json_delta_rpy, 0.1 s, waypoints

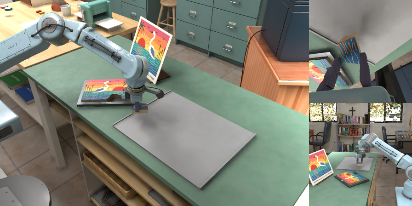R 499 -482 75, 7 8 -99, -72 -69 -10, 41. Base. Camera -113 -1144 754, 59 55 -59, 68 -74 -1

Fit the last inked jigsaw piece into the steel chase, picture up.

{"arm": {"position": {"x": 0.0, "y": 0.5, "z": 1.0}, "rotation": {"roll": -0.2, "pitch": -0.1, "yaw": 0.0}, "grip": 0.45}, "base": {"forward": 1.8, "left": 45.0, "turn_left": 0.1}}
